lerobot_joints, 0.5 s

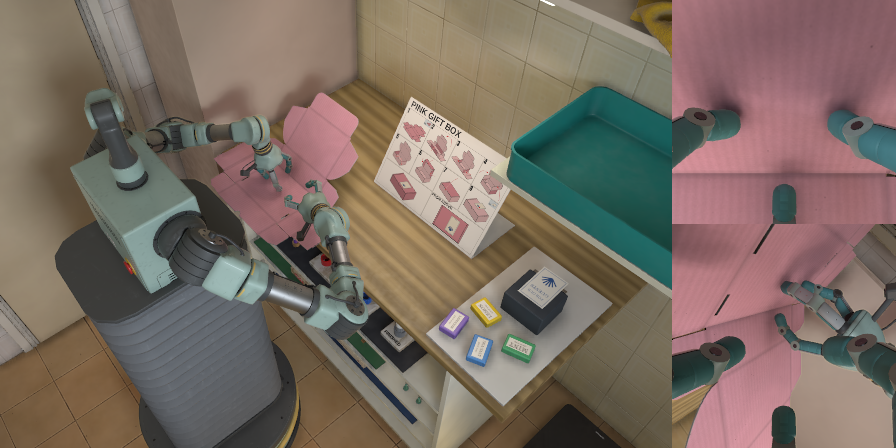R joints 43 37 -65 109 88 -39 -31, 464 26 901, 21 88 -42, -14 45 88, 59, tips 0 -38 146, 33 19 146, -33 19 146. L joints 43 37 -52 108 88 -120 33, 496 215 822, 21 0 -98, -49 86 -10, 65, tips 0 41 147, 36 -20 146, -35 -20 147. Torso joints 385. Base. Camera -185 -1024 2191, 38 53 -76, 77 -63 -5
{"right_j1.pos": 43.3, "right_j2.pos": 37.3, "right_j3.pos": -64.8, "right_j4.pos": 109.3, "right_j5.pos": 88.3, "right_j6.pos": -38.5, "right_j7.pos": -30.9, "right_grip.pos": 42, "right_thumb_x.pos": 0.0, "right_thumb_y.pos": -37.6, "right_thumb_z.pos": 146.4, "right_index_x.pos": 32.6, "right_index_y.pos": 18.6, "right_index_z.pos": 146.5, "right_middle_x.pos": -32.6, "right_middle_y.pos": 18.6, "right_middle_z.pos": 146.4, "left_j1.pos": 43.1, "left_j2.pos": 37.3, "left_j3.pos": -51.6, "left_j4.pos": 108.0, "left_j5.pos": 87.9, "left_j6.pos": -120.3, "left_j7.pos": 33.2, "left_grip.pos": 46, "left_thumb_x.pos": 0.0, "left_thumb_y.pos": 41.1, "left_thumb_z.pos": 146.6, "left_index_x.pos": 35.7, "left_index_y.pos": -20.4, "left_index_z.pos": 146.0, "left_middle_x.pos": -34.7, "left_middle_y.pos": -19.7, "left_middle_z.pos": 146.6, "t1.pos": 385.3, "forward.pos": 0.0, "left.pos": 0.0, "turn_left.pos": 0.0}

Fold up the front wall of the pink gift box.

{"right_j1.pos": 35.6, "right_j2.pos": 28.3, "right_j3.pos": -67.3, "right_j4.pos": 127.4, "right_j5.pos": 62.0, "right_j6.pos": -67.3, "right_j7.pos": 29.9, "right_grip.pos": 42, "right_thumb_x.pos": 0.0, "right_thumb_y.pos": -37.1, "right_thumb_z.pos": 146.8, "right_index_x.pos": 32.9, "right_index_y.pos": 18.7, "right_index_z.pos": 146.7, "right_middle_x.pos": -33.0, "right_middle_y.pos": 18.7, "right_middle_z.pos": 146.7, "left_j1.pos": 42.0, "left_j2.pos": 37.0, "left_j3.pos": -51.3, "left_j4.pos": 107.1, "left_j5.pos": 86.0, "left_j6.pos": -118.8, "left_j7.pos": 31.5, "left_grip.pos": 46, "left_thumb_x.pos": 0.0, "left_thumb_y.pos": 40.4, "left_thumb_z.pos": 146.8, "left_index_x.pos": 34.7, "left_index_y.pos": -20.3, "left_index_z.pos": 146.6, "left_middle_x.pos": -35.4, "left_middle_y.pos": -19.8, "left_middle_z.pos": 146.6, "t1.pos": 384.8, "forward.pos": 0.0, "left.pos": 0.0, "turn_left.pos": 0.0}
